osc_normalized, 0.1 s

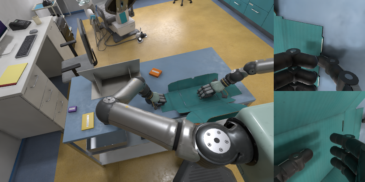R 492 -8 28, 1 73 -68, -3 68 73, 27, tips 0 -19 141, 23 26 146, 0 25 147, -23 26 147. L 495 291 19, 2 -42 -91, -4 91 -42, 0, tips 0 3 147, 23 -11 108, 0 -11 108, -23 -11 108. Base. Camera -43 409 893, 62 1 -78, -14 -98 -13

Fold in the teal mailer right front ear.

[0.000, 0.000, 0.000, 0.000, 0.000, 0.000, -0.11, 0.000, 0.000, 0.000, 0.000, 0.000, 0.000, 0.000, 0.000, 0.000, 0.000, 0.000, 0.000, 0.000, -0.006, 0.030, 0.000, 0.000, 0.000, 0.99, 0.000, -0.006, -0.002, 0.000, 0.000, 0.000, 0.000, 0.000, 0.000, 0.000, 0.000, 0.000, 0.000, 0.000, 0.000]
